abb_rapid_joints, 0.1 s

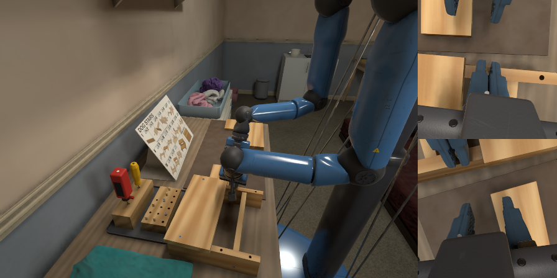R joints -25 -12 102 18 -75 -62, 359 -12 114, 12 38 -92, 99 -11 8, 40. L joints -7 -12 99 30 -86 -93, 343 71 107, -4 -50 -87, -99 13 -3, 6. Torso joints 834. Base. Camera 325 693 681, 16 -84 -52, -98 -19 0
T_ROB_R: MoveAbsJ [-24.8,-11.7,101.8,18.1,-74.7,-62.4], vmax, fine, tool0;
T_ROB_R: g_MoveTo 39.6;
T_ROB_L: MoveAbsJ [-7.1,-12.1,98.9,30.0,-85.9,-93.0], vmax, fine, tool0;
T_ROB_L: g_MoveTo 6.0;
Set_torso [833.7];
Set_base [0.0,0.0,0.0];

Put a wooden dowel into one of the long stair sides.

T_ROB_R: MoveAbsJ [-24.7,-11.3,101.5,18.2,-75.0,-62.5], vmax, fine, tool0;
T_ROB_L: MoveAbsJ [-7.3,-11.6,97.0,29.7,-84.8,-93.4], vmax, fine, tool0;
T_ROB_L: g_MoveTo 0.0;
Set_base [0.1,-0.1,0.0];
